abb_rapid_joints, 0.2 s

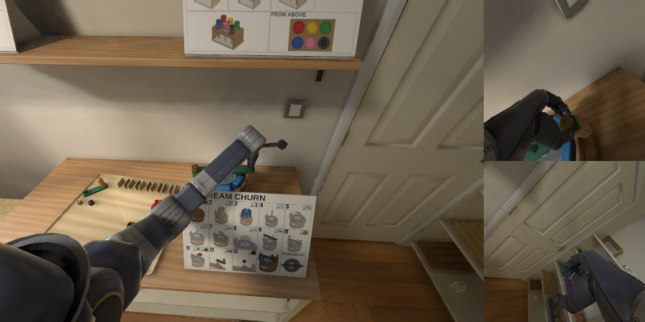R joints 100 75 -53 140 55 -94 36, 352 -401 1278, 26 -33 -91, 89 -29 36, 41, tips 15 19 125, 21 75 126, 4 74 125, -12 74 122, -27 77 110. L joints 11 52 -43 67 8 -81 45, 653 137 1048, -1 1 -100, -96 -30 1, 21, tips 15 -27 124, 24 -63 125, 6 -64 125, -10 -43 56, -22 -41 51. Torso joints 732. Base. Camera 113 21 1597, 69 20 -69, 28 -96 0
T_ROB_R: MoveAbsJ [100.4,74.6,-52.7,140.0,54.9,-93.9,36.4], vmax, fine, tool0;
T_ROB_R: g_MoveTo 40.6;
T_ROB_R: Set_thumb [15.0,18.9,124.7];
T_ROB_R: Set_index [20.6,74.6,125.8];
T_ROB_R: Set_middle [4.3,74.2,125.5];
T_ROB_R: Set_ring [-12.5,74.4,121.8];
T_ROB_R: Set_little [-27.4,76.5,109.6];
T_ROB_L: MoveAbsJ [11.3,51.9,-43.1,67.0,7.7,-81.3,44.9], vmax, fine, tool0;
T_ROB_L: g_MoveTo 21.4;
T_ROB_L: Set_thumb [15.4,-26.8,124.2];
T_ROB_L: Set_index [24.3,-62.8,125.3];
T_ROB_L: Set_middle [6.1,-63.6,124.7];
T_ROB_L: Set_ring [-9.9,-43.2,56.0];
T_ROB_L: Set_little [-21.6,-41.4,51.1];
Set_torso [732.1];
Set_base [0.0,0.0,0.0];

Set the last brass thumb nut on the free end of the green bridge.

T_ROB_R: MoveAbsJ [100.2,74.7,-52.6,140.1,55.0,-94.0,36.6], vmax, fine, tool0;
T_ROB_R: g_MoveTo 40.9;
T_ROB_R: Set_thumb [15.1,18.2,124.5];
T_ROB_R: Set_index [20.2,74.4,125.8];
T_ROB_R: Set_middle [4.3,74.1,125.5];
T_ROB_R: Set_ring [-12.5,74.6,121.9];
T_ROB_R: Set_little [-27.5,76.7,109.6];
T_ROB_L: MoveAbsJ [15.8,50.8,-43.2,69.1,16.6,-75.2,27.3], vmax, fine, tool0;
T_ROB_L: g_MoveTo 6.5;
T_ROB_L: Set_thumb [15.2,-39.4,121.3];
T_ROB_L: Set_index [23.4,-58.3,124.1];
T_ROB_L: Set_middle [5.7,-55.9,122.3];
T_ROB_L: Set_ring [-10.0,-43.5,55.8];
T_ROB_L: Set_little [-21.1,-41.3,51.1];
Set_base [0.0,0.1,0.0];
